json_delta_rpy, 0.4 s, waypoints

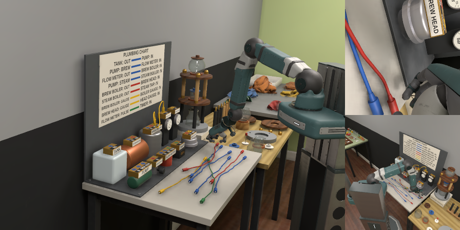R 245 -499 19, -34 -38 -86, 86 -50 -12, 14, tips 17 27 107, 17 67 108, 6 43 74. Base. Camera 1060 1523 777, -25 -93 -27, -97 24 6

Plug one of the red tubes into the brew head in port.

{"arm": {"position": {"x": 0.7, "y": 0.2, "z": -20.1}, "rotation": {"roll": -1.9, "pitch": 0.9, "yaw": 2.0}, "thumb": {"thumb_x": 0.0, "thumb_y": -0.1, "thumb_z": 0.0}, "index": {"index_x": 0.0, "index_y": 0.0, "index_z": -0.1}, "middle": {"middle_x": 0.2, "middle_y": 0.3, "middle_z": 0.2}}}
